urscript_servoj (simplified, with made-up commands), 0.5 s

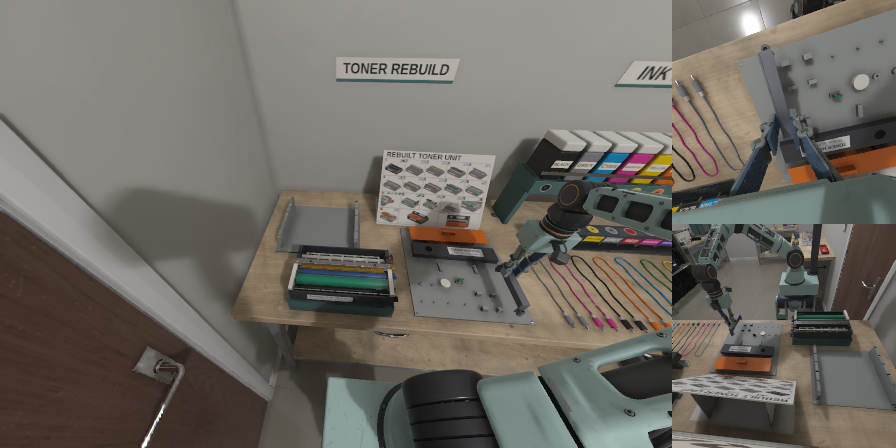R joints 83 53 62 95 -51 64 -5, 421 -355 988, 1 0 -100, 2 100 0, 19. Torso joints 420. Base. Camera 1 141 1559, 71 6 -70, 8 -100 0
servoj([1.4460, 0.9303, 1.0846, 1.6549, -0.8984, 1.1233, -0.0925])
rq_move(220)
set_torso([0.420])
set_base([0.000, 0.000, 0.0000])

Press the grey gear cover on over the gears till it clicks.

servoj([1.4030, 0.7916, 1.1688, 1.8932, -0.8494, 1.0604, 0.1459])
rq_move(255)
set_base([0.000, 0.000, 0.0001])
